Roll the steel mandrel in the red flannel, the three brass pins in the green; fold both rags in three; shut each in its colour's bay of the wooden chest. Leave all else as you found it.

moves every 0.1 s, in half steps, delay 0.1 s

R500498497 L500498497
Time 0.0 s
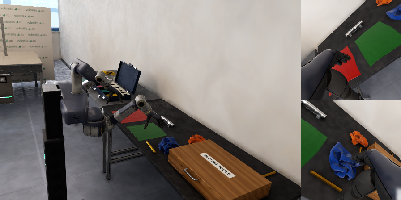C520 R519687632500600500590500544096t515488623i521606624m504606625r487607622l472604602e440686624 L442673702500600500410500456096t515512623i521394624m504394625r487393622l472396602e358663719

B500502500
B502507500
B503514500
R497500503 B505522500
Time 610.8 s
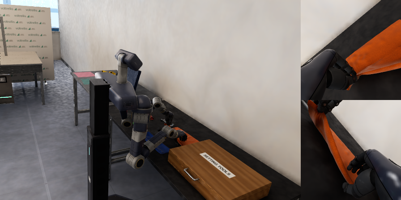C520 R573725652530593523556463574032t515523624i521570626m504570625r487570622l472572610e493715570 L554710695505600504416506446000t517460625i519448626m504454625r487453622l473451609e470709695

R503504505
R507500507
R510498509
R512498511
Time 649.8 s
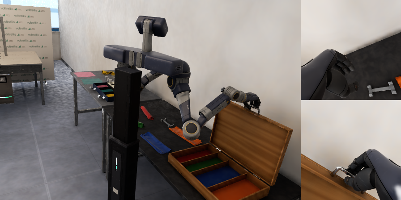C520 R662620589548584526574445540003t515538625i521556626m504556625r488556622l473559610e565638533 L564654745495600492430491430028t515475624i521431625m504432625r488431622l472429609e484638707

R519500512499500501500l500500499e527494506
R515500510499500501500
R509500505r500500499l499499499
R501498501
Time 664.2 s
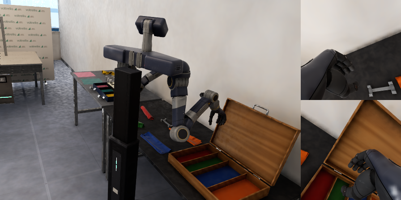C520 R616665614490599504586506550049t515515624i521578625m504578625r487579622l472581609e549657558 L564654745495600493430491430028t515475624i521431625m504432625r488431622l472429609e484638707

R451548582495488506500e473522567
R454534588497486503500e476518569
R456520589499486499500e479516569
R460506587500486494500e481512569
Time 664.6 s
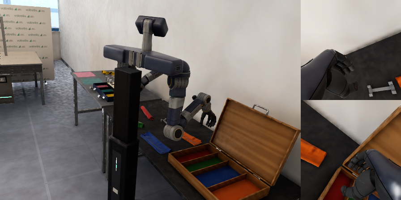C520 R605675633486599500581512557049t515515624i521578625m504578625r487579622l472581609e544661572 L564654745495600492430491430028t515475624i521431625m504432625r488431622l472429609e484638707

R467494583500486492500e487510566
R470486575501486490500e489504560
R473482567504488490500e489502552
R483476555502492489500e495500544
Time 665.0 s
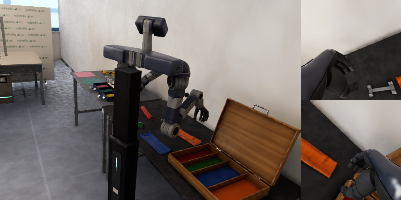C520 R599674649491600498576508565049t515515624i521578625m504578625r487579622l472581609e542663582 L564654745495600492430491430028t515475624i521431625m504432625r488431622l472429609e484638707

R484478545502492491500e498498538
R489482533502494491500
R493488520502496494500
R496492510
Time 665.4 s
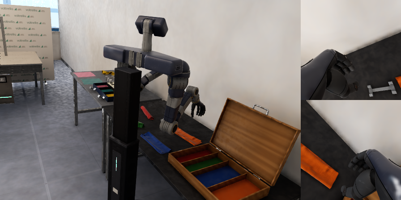C520 R596669660500600499572501569049t515515624i521578625m504578625r487579622l472581609e541662591 L564654745495600492430491430028t515475624i521431625m504432625r488431622l472429609e484638707

hold
hold
hold
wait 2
R501500496
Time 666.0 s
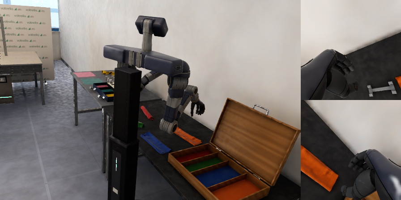C520 R596669661500600500572500570049t515515624i521578625m504578625r487579622l472581609e541662591 L564654745495600492430491430028t515475624i521431625m504432625r488431622l472429609e484638707

hold
hold
hold
R499502499 L499502499
R499510499e500512503 L499510499e501510501
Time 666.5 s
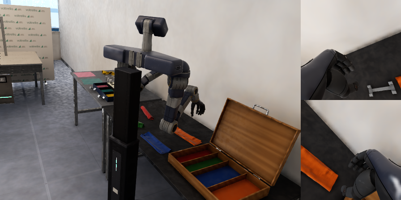C520 R597669661500600500572500570049t515515624i521578625m504578625r487579622l472581609e541662591 L564654745495600492430491430028t515475624i521431625m504432625r488431622l472429609e484638707

R499522499e502526504 L500522497e501524501
R500534497e500536503 L500534497e501536501
R500544497e500540497 L499544499e501540499
R499552499e500542492 L499550499e498544496
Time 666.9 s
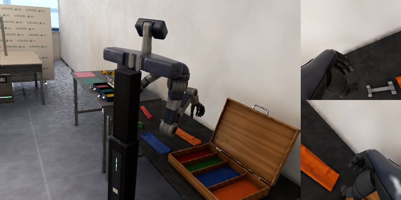C520 R597675661500600500572500570049t515515624i521578625m504578625r487579622l472581609e541669590 L564660745495600492430491430028t515475624i521431625m504432625r488431622l472429609e483646706

R500546497e500540497 L497544497e499542499
R498538496e500540503 L498538496e501538501
R497536497e499540504 L500536497e501538501
R499540499e499540504 L499538499e501538501
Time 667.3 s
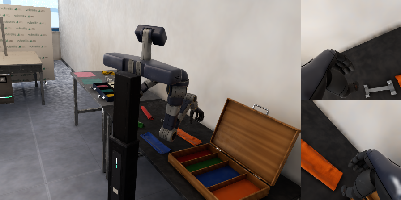C520 R596685661500600500572500570049t515515624i521578625m504578625r487579622l472581609e541679589 L564670745495600492430491430028t515475624i521431625m504432625r488431622l472429609e483655706

R501540499e499540504 L499538499e501540501
R500538497e499540504 L499538499e503540500
R499536499e500540506 L500536497e501538501
R499538499e499540504 L500538497e501538501
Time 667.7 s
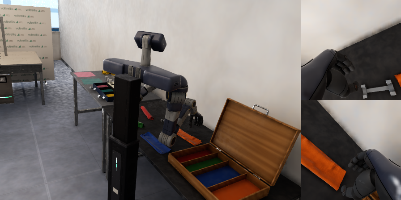C520 R597694661500600500572500570049t515515624i521578625m504578625r487579622l472581609e541687590 L564679745495600492430491430028t515475624i521431625m504432625r488431622l472429609e483664706

R500538497e499540504 L499536499e501538501
R499538499e500540503 L499538499e501538501
R499536499e500540506 L499536499e501538501
R499530499e498540511 L499530499e504536504
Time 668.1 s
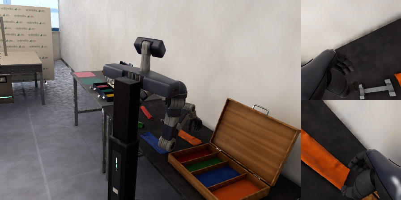C520 R597703661500600500572500570049t515515624i521578625m504578625r487579622l472581609e541696590 L564688745495600492430491430028t515475624i521431625m504432625r488431622l472429609e483673706

R499516499e498530514 L500516497e504524504
Re498512509
hold
hold
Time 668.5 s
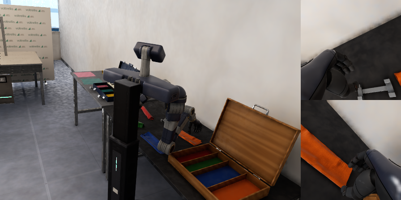C520 R597706661500600500572500570049t515515624i521578625m504578625r487579622l472581609e541700592 L564691745495600492430491430028t515475624i521431625m504432625r488431622l472429609e484676707

hold
hold
R500498497 L499498499
R500486497e499486501 L499486499e500484500
R499470499e499470501 L499468499e500468500
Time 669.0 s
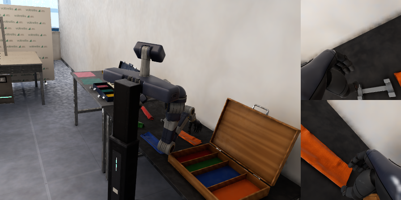C520 R597706661500600500572500570049t515515624i521578625m504578625r487579622l472581609e541699592 L564691745495600492430491430028t515475624i521431625m504432625r488431622l472429609e484674707

R499464499e500462500 L497462497e500462500
R498470496e500468500 L498470496e500468500
R500484497e500484500 L500484497e501482501
hold
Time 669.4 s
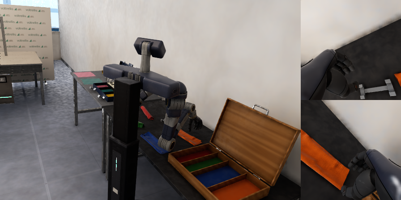C520 R596699661500600500572500570049t515515624i521578625m504578625r487579622l472581609e541692591 L564684745495600493430491430028t515475624i521431625m504432625r488431622l472429609e484668707

hold
hold
hold
R500500503t500502500i500499500m500498500r500498500l500498500 L502504480501504499500t500503500i500497500m500497500r500497500l500497500
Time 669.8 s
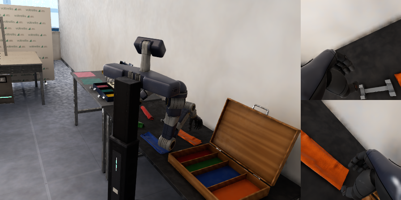C520 R597699661500600500572500570049t515515624i521578625m504578625r487579622l472581609e541693591 L564684745495600492430491430028t515475624i521431625m504432625r488431622l472429609e484668707

R503502508t500505500i500498500 L506512460501506496500t500509500i500492500m500492500r500491500l500492500
R508506512501502501500t500501500i500500501m500499500l500499500 L511522443501510496500t500508500m500492500
R511510515504504501500i500499500 L516530431501514496500
R512516516t500499500 L516536428502516494500
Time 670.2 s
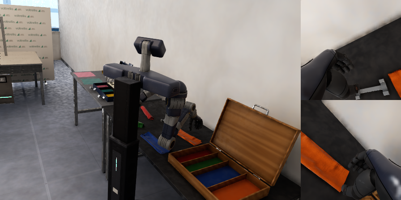C520 R598700663499600501572500569045t515518624i521577626m504577625r487577622l472579609e541692594 L566687736497600494425494434043t515482624i521424625m504424625r488423622l472422609e482674701

R512520516501504501500 L515540433502514494500
R511522512503504503500 L515544438502514494500
R510524509504504501500 L517548445501514493500
R512528508 L517550451502514494500
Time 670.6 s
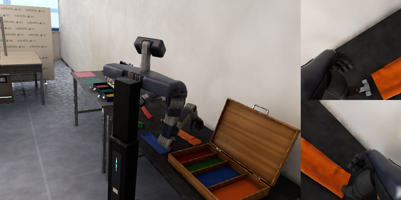C520 R601705667498600503574500567045t515517624i521576625m504577625r487577622l472580609e541692595 L570697722501600495418498443045t515483624i521424625m504423625r488422622l472421609e479681693

R512530505501502501500 L516554455501510496500
R512536505 L516560458500506497500
R510542504 L515566462
R507550501501500499500 L510570474500500500500
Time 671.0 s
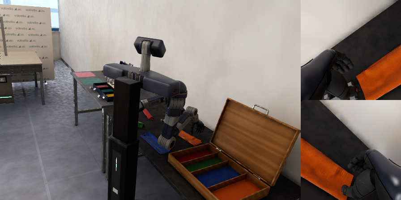C520 R604712669497600504575500566045t515517624i521576625m504577625r487577622l472580609e541692593 L574710712503600496414501448045t515483624i521424625m504423625r488422622l472421609e477685686

R504554498 L505570486e491508484
R500550500 L501558493
R500540500 L498542496
R499522499 L499520499
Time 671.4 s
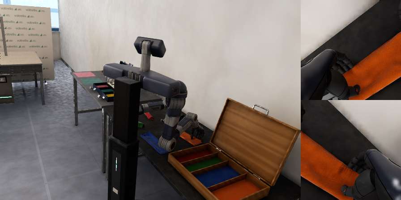C520 R605724669497600504575500566045t515517624i521576625m504577625r487577622l472580609e542693588 L575724709503600496414500448045t515483624i521424625m504423625r488422622l472421609e475687682

hold
hold
hold
hold
hold
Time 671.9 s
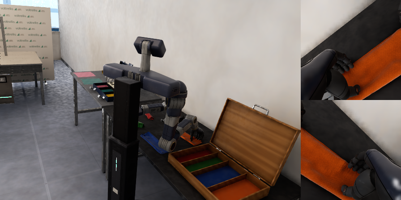C520 R605725669497600504575499566045t515517624i521576625m504577625r487577622l472580609e542693588 L575725710503600496414501448045t515483624i521424625m504423625r488422622l472421609e475687682

R499498501
hold
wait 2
R499502499 L499502499
R499508499 L499506499
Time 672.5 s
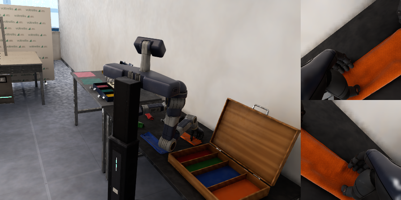C520 R605725669497600504575499566045t515517624i521576625m504577625r487577622l472580609e542693588 L575725710503600496414501448045t515483624i521424625m504423625r488422622l472421609e475687682

R499512499 L499506499
R499512499 L499506499
R499510499
R499508499
